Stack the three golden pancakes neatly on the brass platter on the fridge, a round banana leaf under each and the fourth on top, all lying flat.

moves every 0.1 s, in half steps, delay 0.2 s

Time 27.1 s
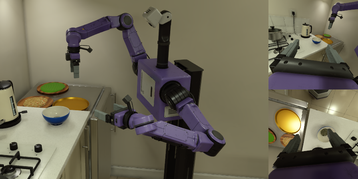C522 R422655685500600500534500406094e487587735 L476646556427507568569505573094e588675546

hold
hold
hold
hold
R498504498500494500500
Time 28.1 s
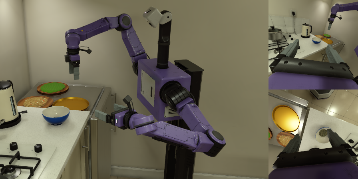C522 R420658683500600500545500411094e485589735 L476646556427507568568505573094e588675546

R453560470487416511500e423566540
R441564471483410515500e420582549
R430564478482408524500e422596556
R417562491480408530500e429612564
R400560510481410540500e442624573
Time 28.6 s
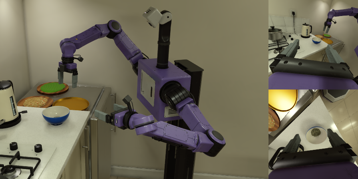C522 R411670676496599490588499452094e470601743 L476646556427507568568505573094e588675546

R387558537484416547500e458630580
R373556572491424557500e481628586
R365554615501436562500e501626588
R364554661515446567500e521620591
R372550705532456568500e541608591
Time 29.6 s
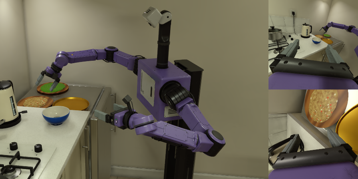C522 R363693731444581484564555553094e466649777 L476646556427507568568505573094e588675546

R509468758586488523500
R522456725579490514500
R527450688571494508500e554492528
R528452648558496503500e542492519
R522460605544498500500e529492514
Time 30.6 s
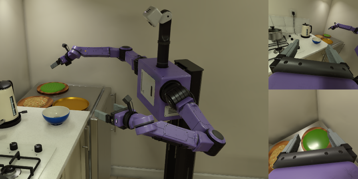C522 R366682806427557537545500589094e490652792 L476646556427507568568505573094e588675546

hold
R500504500 L500504500
R500514500e500516500 L500516500e500516500
R500532500e500534500 L500532500e500534500
R500550500e500548500 L500550500e500550500
R500562500e500554500 L500562500e502556502
R500566500e500554500 L500566500e502558502
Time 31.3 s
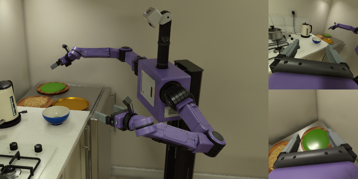C522 R366684806427556538546500589094e490654792 L476648556427507568568505573094e588677546

R500560500e500556500 L500560500e500556502
R500552500e500552500 L500550500e500552500
R500546500e500550500 L500548500e500550500
R500548500e500550500 L500548500e500550500
R500544500e500550500 L500544500e500548498
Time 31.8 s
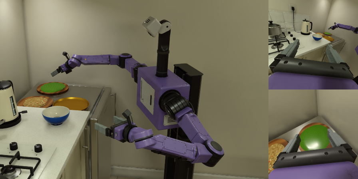C522 R366698806427557538546500589094e490666792 L476662556427507568568505573094e588689547

R500530500e500542500 L500530500e498538496
hold
hold
hold
hold
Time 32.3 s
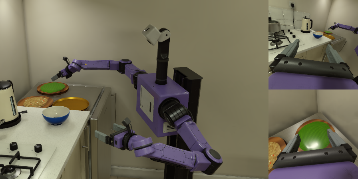C522 R366706806427557538546500589094e490675792 L476670556427507568568505573094e588698546

hold
R496510506500500500460
R493520517500502500460
R487536533500504500460
R482546546500506502460
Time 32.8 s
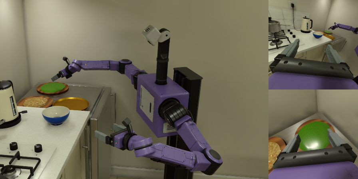C522 R365706807427557538546500589079e490675792 L476670556427507568568505573094e588698546

R478556554502506502469 L500500500
R478556554502506502500
R481548544
R487534533500504500500
R493520519
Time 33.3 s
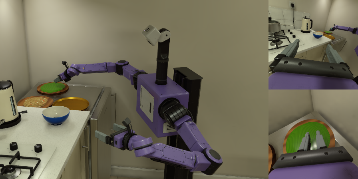C522 R361717817428556541549500587023e485677790 L476670556427507568568505573094e588698546

hold
hold
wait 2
R500502502500500502500
R500506504
R500508504
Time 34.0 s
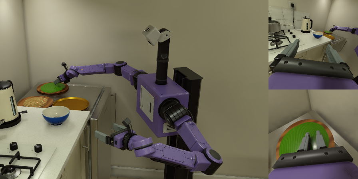C522 R360720820428556542550500586023e482678789 L476670556427507568568505573094e588698546

R500510502
R500508500
R500508500
R500508500
R500508500
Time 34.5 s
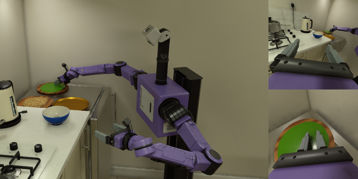C522 R360722820428555542550500586023e482678789 L476670556427507568568505573094e588698546

R500510500
R500500500
hold
hold
hold
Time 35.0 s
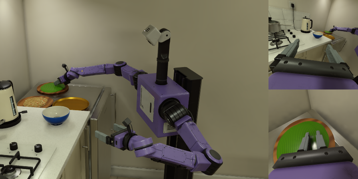C522 R360723820428555542550500586023e482679789 L476670556427507568568505573094e588698546

hold
hold
R500504500
R500506500
hold
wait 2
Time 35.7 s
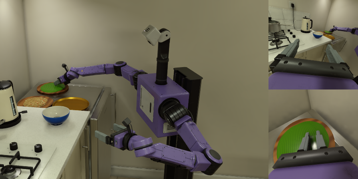C522 R360723820428555542550500586023e482679789 L476670556427507568568505573094e588698546

R500506500500500500497
hold
R500506502500500498497
hold
R500506500500500498497
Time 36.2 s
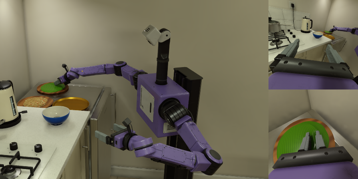C522 R360723820427554542550500586018e482679789 L476670556427507568568505573094e588698546

hold
R500506500500500500497
hold
R500506502498500498497
hold
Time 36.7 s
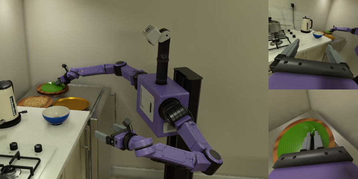C522 R360723820427554542550500586012e482679789 L476670556427507568568505573094e588698546

R500506502498500498497
hold
R500506500500500500497
hold
hold
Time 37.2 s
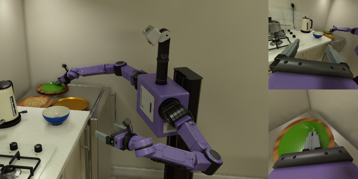C522 R360723820427555542550500586002e482679789 L476670556427507568568505573094e588698546

hold
hold
R498494502500500498509
R498480500
R496458494
R493434487
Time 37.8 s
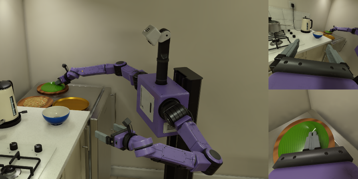C522 R360722821428555542550500587002e482679789 L476670556427507568568505573094e588698546

R488408477
R486390471
R483380467
R487382461
R495394442
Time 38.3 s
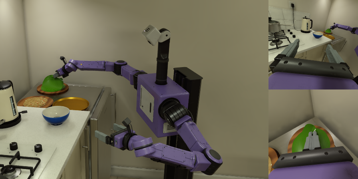C522 R358705817428555542550500587002e482677788 L476670556427507568568505573094e588698546

R510410421500498498500
R526442400500494498500
R539470389498492498500
R547492382498492496500
R549502380498492496500
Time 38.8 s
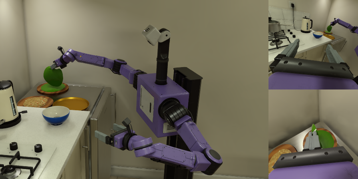C522 R359685801427555541548500588002e480674787 L476670556427507568568505573094e588698546

R550506378498492496500
R550508378498490496500
R550508378498490496500
R551508380498490496500
R551508380498492496500
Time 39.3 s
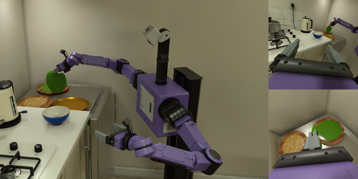C522 R370685774426557535543500590002e484674790 L476670556427507568568505573094e588698546

R550508378500492496500
R550508378500492496500
R550506378498492496500
R550506378498490496500e460500477
R551506380498490496500e453500470
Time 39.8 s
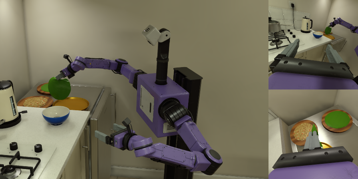C522 R381686748425559530537499593002e482674788 L476670556427507568568505573094e588698546

R549508386500492494500
R542504398500492496500
R532504421
R522502446498496498500
R512502473
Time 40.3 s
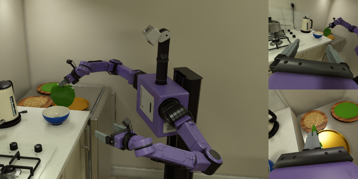C522 R391687723425561525531499595002e472673782 L476670556427507568568505573094e588698546

R505500490
hold
hold
hold
hold
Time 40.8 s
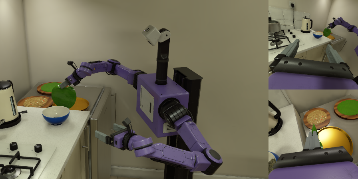C522 R393687718425562523530500595002e469672779 L476670556427507568568505573094e588698546

R505506510
R510514521500500502500
R515528539
R520538555
R523546562
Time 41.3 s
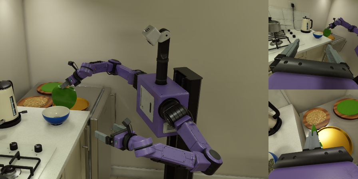C522 R394689720425562523530500595002e470673781 L476670556427507568568505573094e588698546

R523550564
R521556563
R521558561
R519560559
R519560559
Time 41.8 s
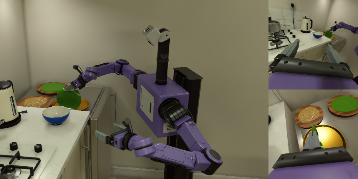C522 R399699733425561523530500595002e484675790 L476670556427507568568505573094e588698546

R519560557
R519562557
R519564557e561494513
R516562555e555492512
R516560549e547490508
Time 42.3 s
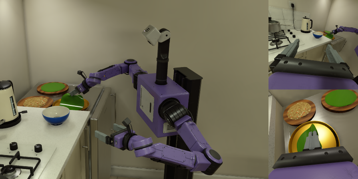C522 R403713746425561523530500595002e499676795 L476670556427507568568505573094e588698546

R513554541
R510544527
R505532516
R503518508502500502500
R500508502
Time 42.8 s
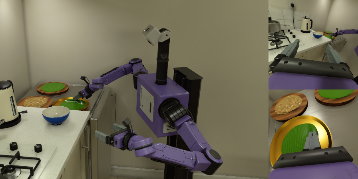C522 R406725755425561523530500595002e508674797 L476670556427507568568505573094e588698546

hold
hold
hold
R500500500500500500526
hold
hold
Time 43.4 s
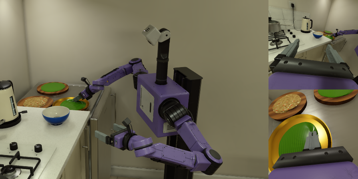C522 R406726756424561524530500595002e509674797 L476670556427507568568505573094e588698546

hold
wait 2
R500486500500500500496
R496472498
R481450491500496500500
R459440483500494500500
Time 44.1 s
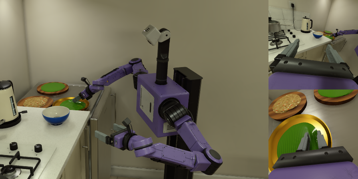C522 R406726756424561524530500595024e509674797 L476670556427507568568505573094e588698546

R423452470500490502500
R394472460500488502500
R378490452500486504500
R372494450500484504500
R373496448500484504500
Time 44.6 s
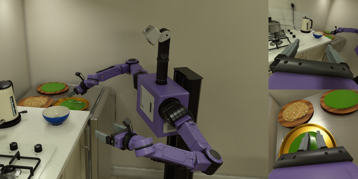C522 R395716751423560520525500597024e500676796 L476670556427507568568505573094e588698546

R374496450500484504500
R373498448498484504500
R374498450500484504500e413510437
R376498450500484504500e418516432
R384500453500484504500e426514432
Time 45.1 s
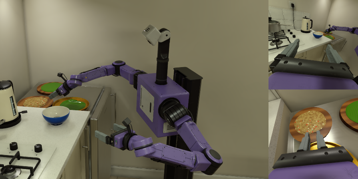C522 R367715740420559511514500599024e477677786 L476670556427507568568505573094e588698546

R405510464500488504500
R432524477500492504500
R457534489
R476536498
R488524501
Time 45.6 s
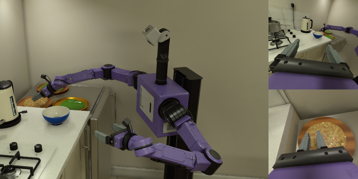C522 R343716731418557503504500600024e461679772 L476670556427507568568505573094e588698546

hold
R500504500
hold
hold
R500502500
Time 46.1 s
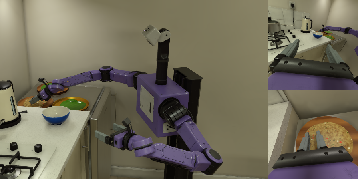C522 R340721731417556502503500600024e459681769 L476670556427507568568505573094e588698546

R498504500
R496506500
R498508500
R498508500
R500508500
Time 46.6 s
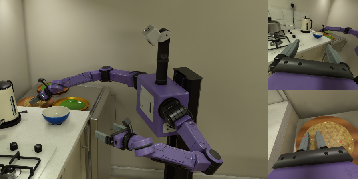C522 R340722731417556502503500600024e459681769 L476670556427507568568505573094e588698546

R500508500
R500510500
R500500500
hold
hold
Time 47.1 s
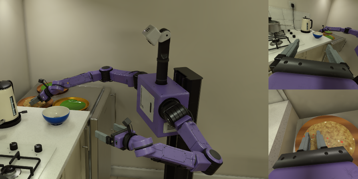C522 R340723731417556502503500600024e459682768 L476670556427507568568505573094e588698546

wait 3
R500504500
hold
R500506500
hold
hold
R500504500500500500497
R500504500500500500496
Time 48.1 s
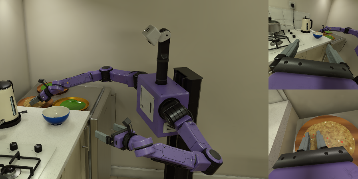C522 R340723731417556502503500600024e459682768 L476670556427507568568505573094e588698546

hold
R500506502500500498497
hold
R498504502500500498497
hold
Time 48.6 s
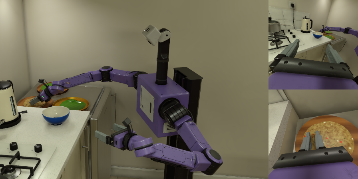C522 R340723731417556502503500600018e459682769 L476670556427507568568505573094e588698546

R498504500500500498497
hold
R500504500500500500497
hold
R500506500500500500497
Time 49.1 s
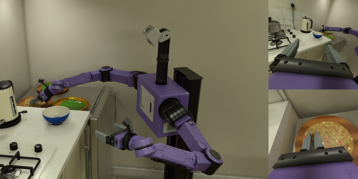C522 R340723731417556502503500600010e459682768 L476670556427507568568505573094e588698546

hold
R500504500500500498497
hold
hold
hold
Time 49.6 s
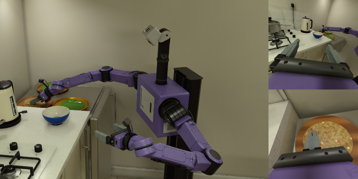C522 R340723731417556502503500600002e459682769 L476670556427507568568505573094e588698546

hold
R498494502500500500509
R498480502
R499454510
R501428518
R502402528
R507388534
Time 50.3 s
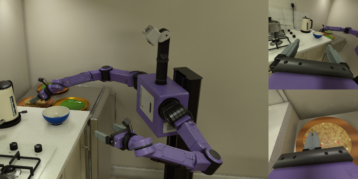C522 R340720731417556502503500600003e459681769 L476670556427507568568505573094e588698546

R521384542
R542394547500500498500
R574424550500502498500
R600456552500504496500
R616484551500504496500
